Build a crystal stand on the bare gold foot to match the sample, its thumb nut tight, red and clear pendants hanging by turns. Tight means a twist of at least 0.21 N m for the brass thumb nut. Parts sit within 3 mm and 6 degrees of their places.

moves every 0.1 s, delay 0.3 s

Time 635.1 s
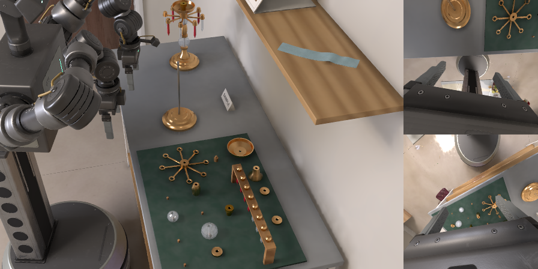C542 R436745534501600500505500600110e428673472 L444755605500600500495500400110e439667666

hold
R500497500 L500497500
R500491500e500491500 L500491500e500491500
R500482500e500482500 L500482500e500482500
R499475500e500476500 L499475500e499476500
R499473500e498475500 L499473500e498475501
R500474500e498476500 L500474500e498476501
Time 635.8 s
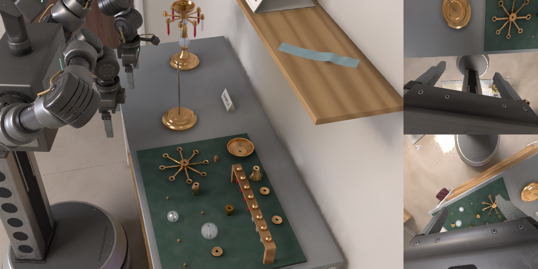C542 R436742534501600500505500600110e428672472 L444752605500600500495500400110e438666666

R500476500e500477500 L500476500e500477500
R500479500e501478500 L500479500e502478500
R500485500e503481500 L500485500e504481499
R500492500 L500492500
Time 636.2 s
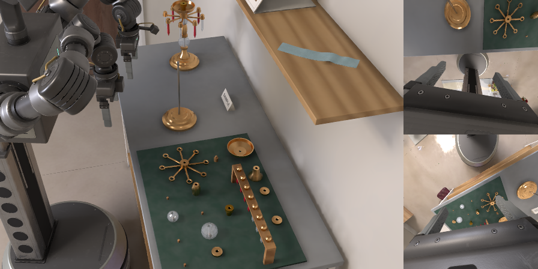C542 R436730534501600500505500600110e427660472 L444740605500600500495500400110e438654667

L500498500
hold
hold
hold
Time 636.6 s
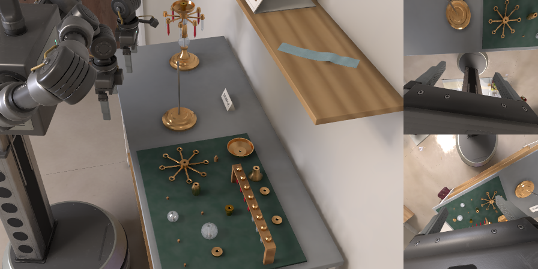C542 R436727534501600500505500600110e428655472 L444736605500600500495500400110e439649666

hold
R500500500 B500500501
B500500505
B500500510
B500500517
B500500522
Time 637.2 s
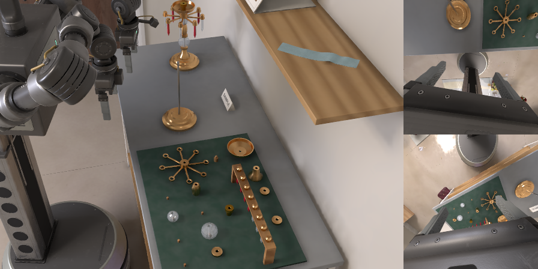C542 R436727534501600500504500600110e428655472 L444736605500600500496500400110e438649667

B500500528
B500500533
R500500501 B500500538
B500500542
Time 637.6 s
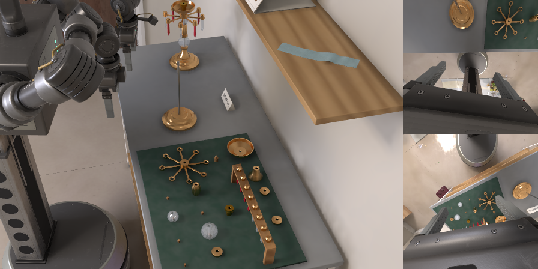C542 R438727538501600500500500600110e432655475 L443736609500600500500500400110e435649670

L499500501 B500500547
B500500553
B500500557
B500500562
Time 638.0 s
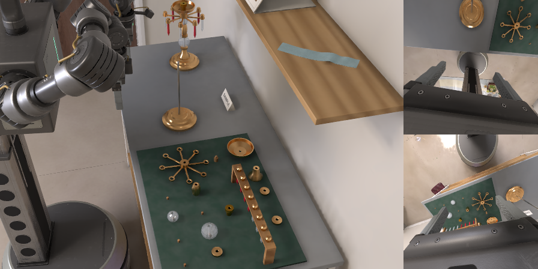C542 R442727547501600500490500599110e443655485 L439736619500600500510500401110e425649678

B500500565
B500500568
B500500573
B500500576
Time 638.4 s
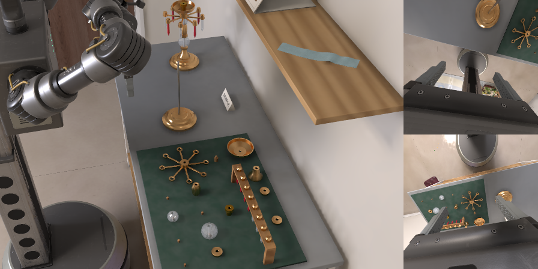C542 R446727563500600500473500596110e458655501 L432736633500600500527500404110e407649690

R499499501 L499500501 B500500578
B500500581
B500500582
B500500584
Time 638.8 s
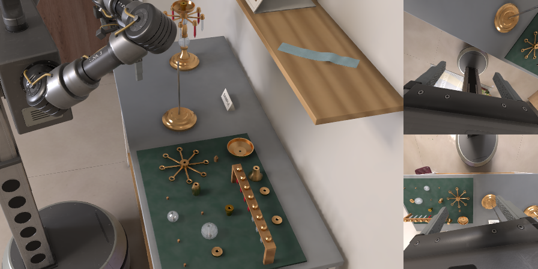C542 R448727583500600500454500589110e472655525 L419736649500600500546500411110e383649699

R500500500 B500500586
B500500588
B500500589
B500500589
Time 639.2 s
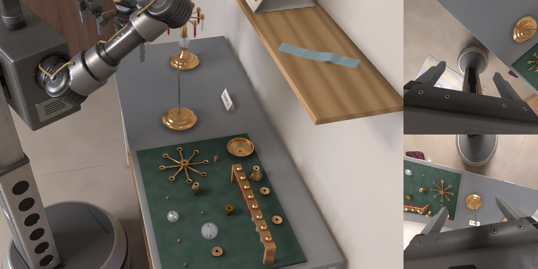C542 R443726609500600500431500573110e482655564 L397736665500600500569500427110e345649703

B500500590
B500500588
B500500587
B500500587
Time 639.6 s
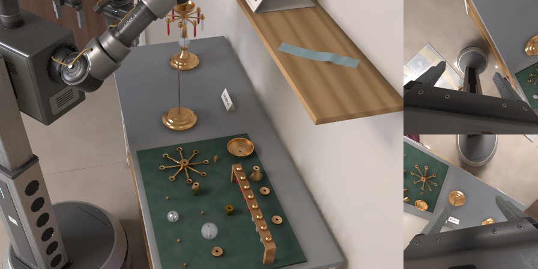C542 R434727630500600500417500555110e483655591 L377736673500600500583500445110e321649700

B500500586
B500500585
B500500582
B500500581
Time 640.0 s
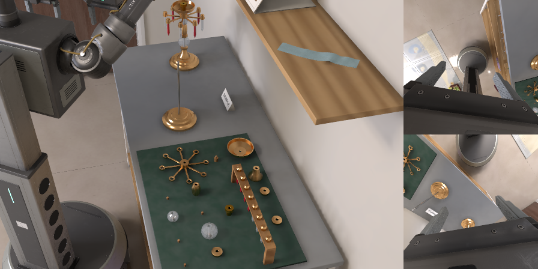C542 R418727649500600500405500532110e476655624 L352736677500600500595500468110e292649688

B500500577
B500500574
B500500570
B500500567
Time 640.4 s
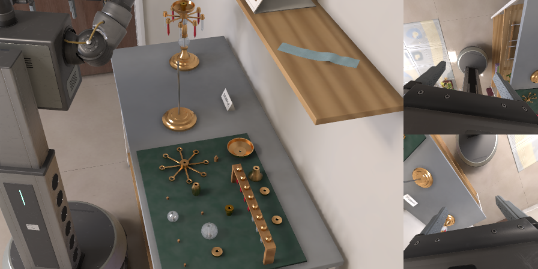C542 R399727664500600500400500508110e461655653 L328736674500600500600500492110e267649670

B500500563
B500500558
R501500499 B500500554
B500500550
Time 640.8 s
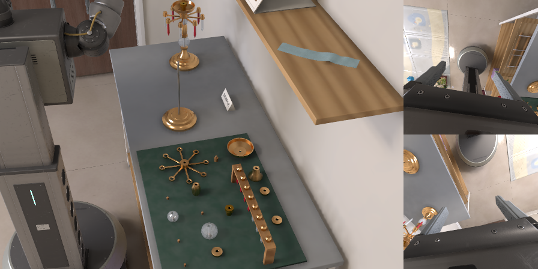C542 R381727672500600500401500487110e443655674 L309736667500600500599500513110e250649651

B500500545
B500500540
B500500535
L501500501 B500500530
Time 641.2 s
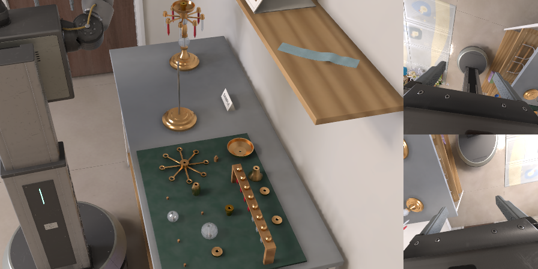C542 R366727675500600500404500471110e427655688 L295736659500600500596500529110e240649634

B500500524
R501500500 B500500518
B500500513
L501499500 B500500508
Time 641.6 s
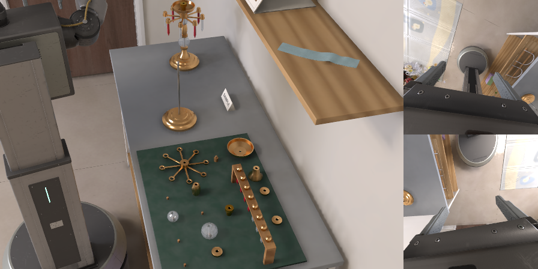C542 R355727676500600500408500461110e415655696 L287736653500600500592500539110e235649621

R501500500 B500500502
B498500493
B495500483
B491500473
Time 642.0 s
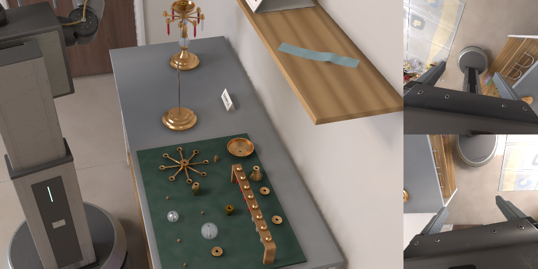C542 R351727676500600500410500457110e410655698 L284736650500600500590500543110e233649617

B488500464
L502499499 B486501456
R502499499 B483501447
L501500500 B480501440
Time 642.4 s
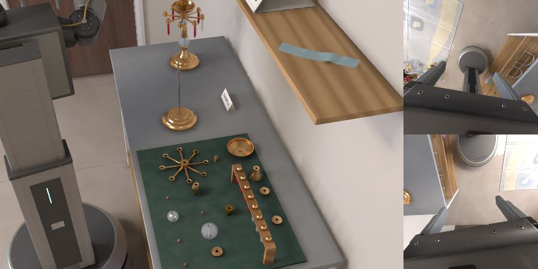C542 R357727674500600500407500462110e420655691 L289736652500600500593500538110e237649621

B478501434
L502500499 B477502429
B475502423
B474502420
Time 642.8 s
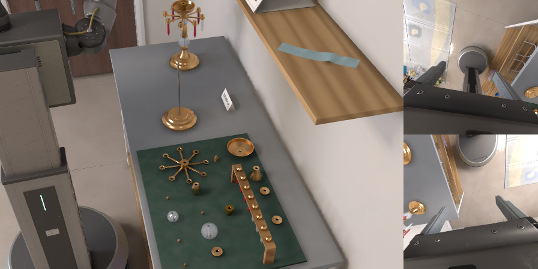C542 R373727666500600500403500475110e435655676 L302736654500600500597500525110e246649630

B474502419
R500500499 B473502417
B472502417
B473502417
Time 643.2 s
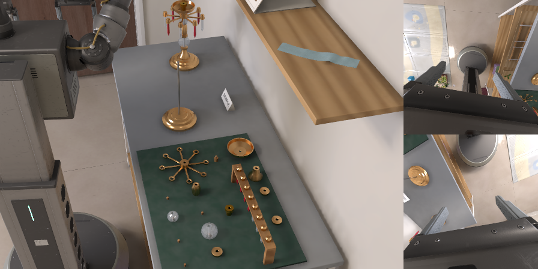C542 R395727650500600500400500497110e458655646 L323736653500600500600500503110e263649642

B474502420
B475502423
B476502428
B477502431
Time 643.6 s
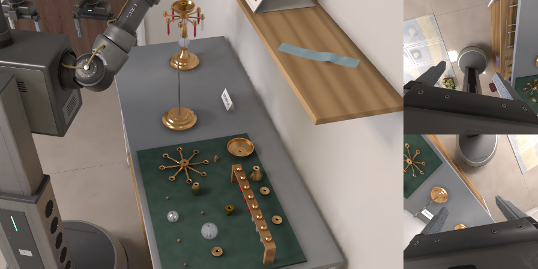C542 R414727625500600501402500522110e474655607 L346736646500600500598500478110e284649651

B480502438
B483501447
R499500502 L499500501 B485501454
B487501462
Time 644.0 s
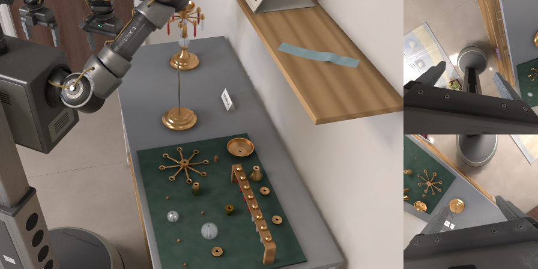C542 R426727601500600501409500542110e481655569 L364736636500600500591500458110e305649654

B490501470
L499500501 B493501480
B497501489
R499500502 L499500501
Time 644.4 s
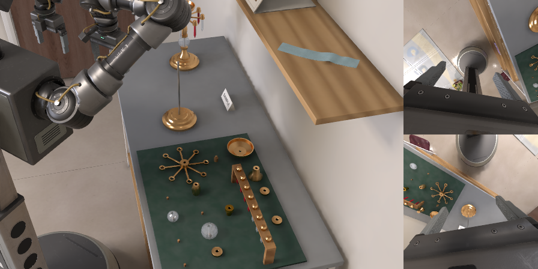C542 R431727584500600501416500555110e480655545 L374736627500600500584500445110e318649653

hold
hold
R500500499
hold
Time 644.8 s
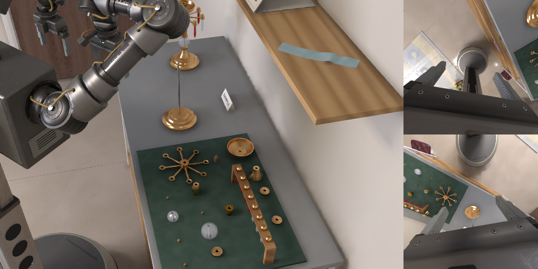C542 R431726579500600501418500558110e479655539 L376736625500600500582500442110e321649653

hold
hold
hold
R511504499499504500500e503498489 B500500500
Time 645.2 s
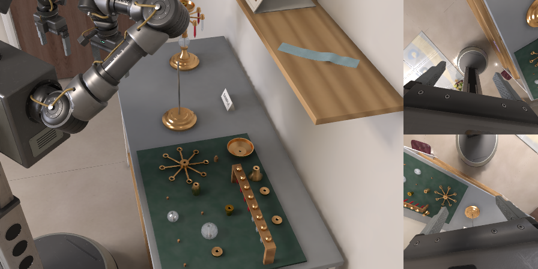C542 R431727580500600501418500558110e479655539 L376736625500600500582500442110e321649653

R524509496499510501496e506497478
R535514494498520502500e509497470
R540518493497528503493e509499469
R539520494497534504500e509501471
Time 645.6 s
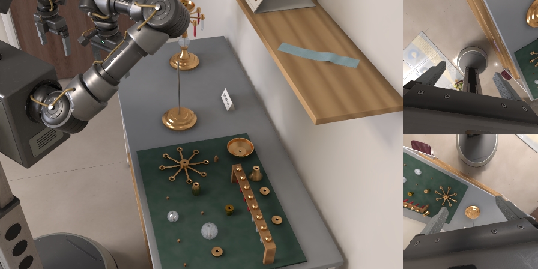C542 R433727580500600500419500559110e480655538 L376736625500600500582500442110e321649653

R535520495497537505496e513510476
R530519496497537505500e518518480
R528519497498536505497e520524482
R528518497499537505500e519525480
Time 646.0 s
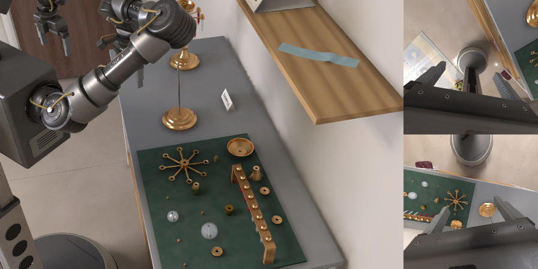C542 R447734577495600497445500583103e483654526 L376736625500600500582500442110e321649653

R527518497500537505497e518526477
R526518497501537505500e516526475
R524518498501537505496
R524517499502537505500
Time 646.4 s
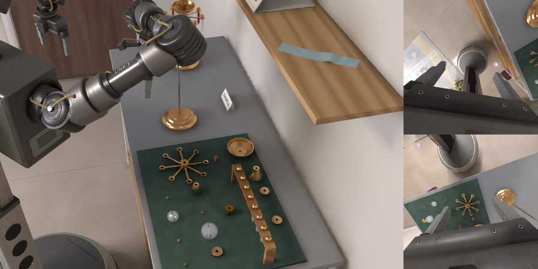C542 R459742575486599499493500600096e491663518 L376736625500600500582500442110e321649653

R524517499503537505497
R524517500504537504500
R524517499504536504497
R525517499504537503500e505521473
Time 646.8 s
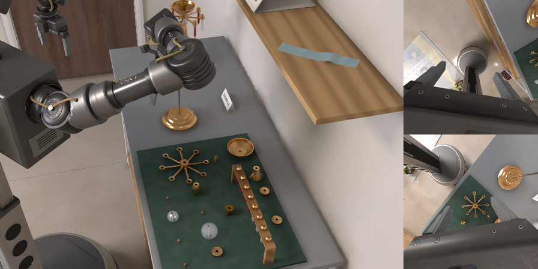C542 R469749574480598509544500590089e497674507 L376736625500600500582500442110e321649653

R525517500505537503496e503520474
R525517500506536502500e501518476
R526517499506536501497e501520478
R527517498506537500500e501519481
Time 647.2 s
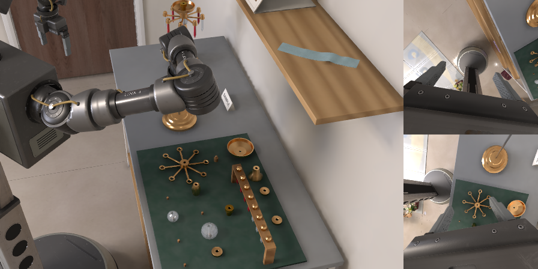C542 R480756574483596524583500556083e500684496 L376736625500600500582500442110e321649653

R528517499506538500497e501516486
R528517498506537499500
R528517497506537498496
R529517497506537497500
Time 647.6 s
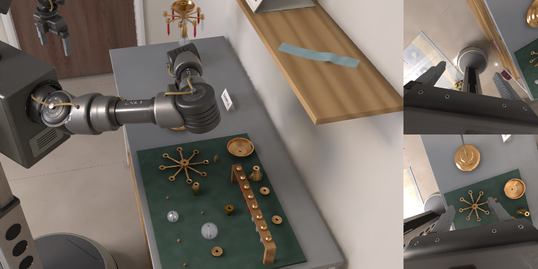C542 R490763573497593537600500507076e500692487 L376736625500600500582500442110e321649653

R529518496505537497497
R530518496505537496500
R531519495505537495497
R533521495504537494500
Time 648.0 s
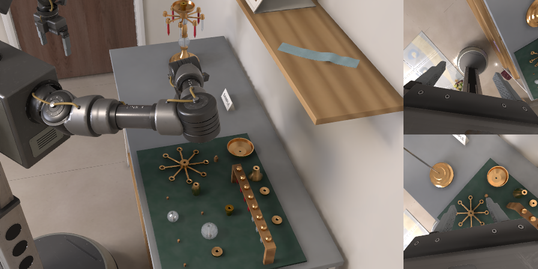C542 R502770572520589541590500457069e500696485 L376736625500600500582500442110e321649653

R535523494503537494496
R535523493502537493500
R533522492502537493497e501501555
R530520492501537493500e498502559
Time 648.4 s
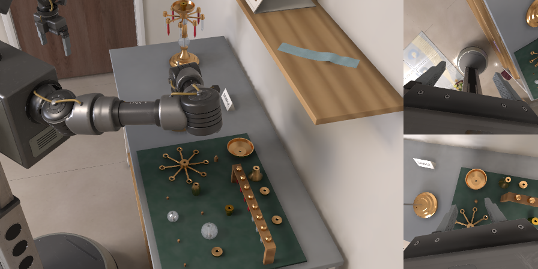C542 R514778570543585530557500418063e503697495 L376736625500600500582500442110e321649653

R529519492500538494497e495506560
R527519491499538494500
R525519490498538494496e489515557
R523518490497537494500e487520553
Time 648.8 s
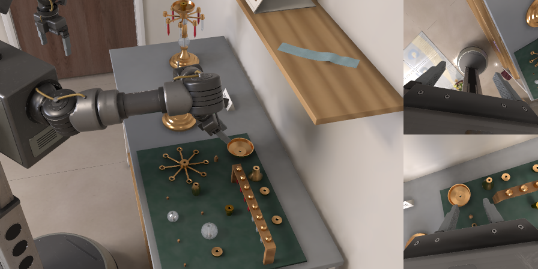C542 R528787567560580506510500400056e504698515 L376736625500600500582500442110e321649653

R523518491497537495500e484524553
R521518491497536496500e482531550
R520517493497533496496e477534552
R516515494497528497500e474537546
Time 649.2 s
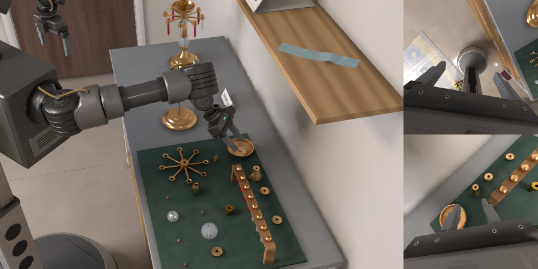C542 R538795563560575473459500409049e500704536 L376736625500600500582500442110e321649653

R513511497498520498500
R507506499499511499500
hold
hold
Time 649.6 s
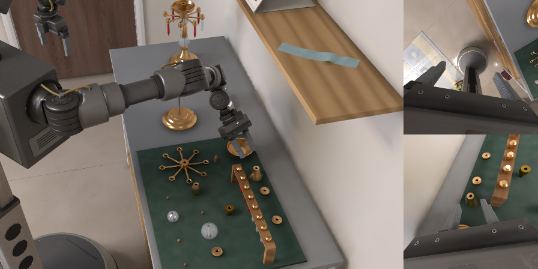C542 R547802559545570445422500437045e492718556 L376736625500600500582500442110e321649653

hold
hold
hold
R503506495
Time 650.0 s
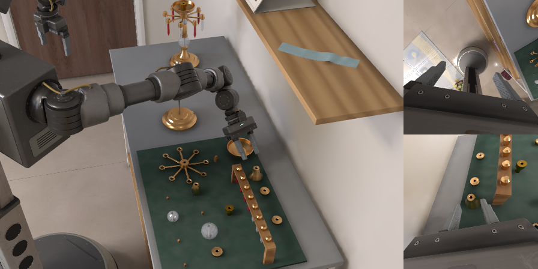C542 R548803558539569440416500445045e488725562 L376736625500600500582500442110e321649653

R506511489
R508514486
R508513488
R507512490
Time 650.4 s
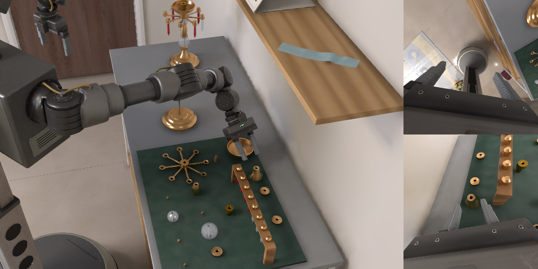C542 R549805557540569440417500445045e488725561 L376736625500600500582500442110e321649653

R506510492
R505510492
R505509492
R504506494
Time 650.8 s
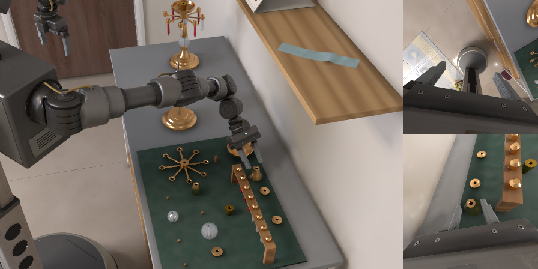C542 R552810553540570440417500445045e489729559 L376736625500600500582500442110e321649653

hold
hold
hold
R499499501500500500460
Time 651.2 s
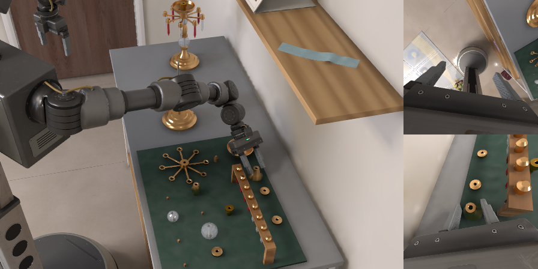C542 R554813550540570440417500445045e489733558 L376736625500600500582500442110e321649653

R500500500500500500460
R500500500500500500460
R500500500500500500468
hold
hold
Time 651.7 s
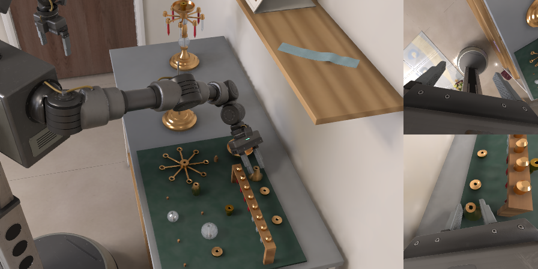C542 R554813550540570440417500445032e489733558 L376736625500600500582500442110e321649653

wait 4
R499488500
R498476502500499500500
R493463509500492500500
R486457518500484500500
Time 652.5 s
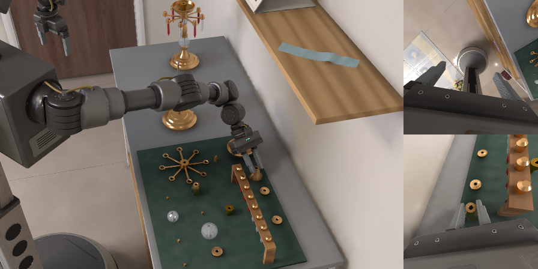C542 R554813550540570440417500445026e489733558 L376736625500600500582500442110e321649653

R478454528500477500500
R471455535500472500500e505445487
R464459539500470500500e498448494
R460461539499471501500e492452501
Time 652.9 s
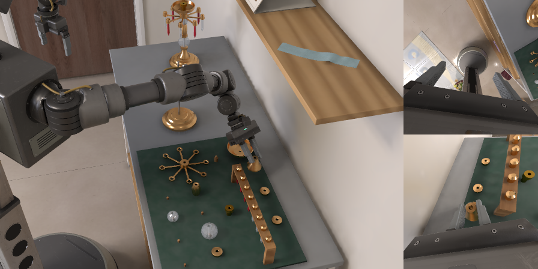C542 R551800554546569445423500436026e495716552 L376736625500600500582500442110e321649653

R457464538499472501500e487455506
R455465538499472500500e480452512
R453468537500473500500e478456513
R452468538500473501500e479462510
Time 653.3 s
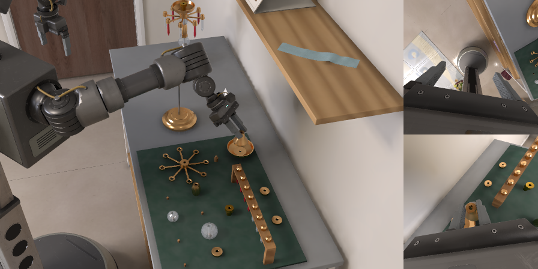C542 R538783569564569468454501411026e495695548 L376736625500600500582500442110e321649653

R451468539499473501500e481467507
R452469540499473500500e474463510
R451469539500473500500e473463508
R450468540500472501500e476467502
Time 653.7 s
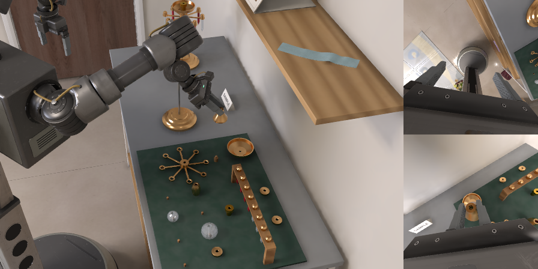C542 R520769585572569494491501400026e487678552 L376736625500600500582500442110e321649653

R450468540500472501500e484473495
R451470540500472501500e491482492
R453470540500472500500e496487490
R456472537500473500500e499490489
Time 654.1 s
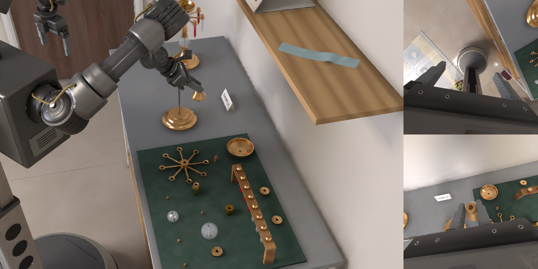C542 R498755603568569524534500406026e476661554 L376736625500600500582500442110e321649653

R464477531500478501500e499491491
R473483523500484501500
R485491513
R495497504501497500500
